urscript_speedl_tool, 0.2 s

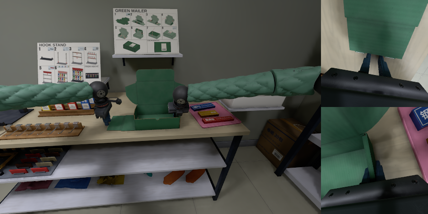R 96 437 668, -3 89 46, 100 -1 8, 9. L -305 443 618, -2 99 13, -2 13 -99, 22. Base. Head -5 29. Camera 458, 0 49 87, 100 0 0

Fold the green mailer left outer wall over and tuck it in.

speedl(in_tool([0.000, 0.000, 0.000, 0.00, 0.00, 0.00]), a=5) # right
rq_move(238) # right
speedl(in_tool([0.003, 0.003, -0.012, 0.46, -0.02, -0.32]), a=5) # left
rq_move(203) # left
set_base([0.000, 0.000, 0.00])
set_head([0.00, 0.00])
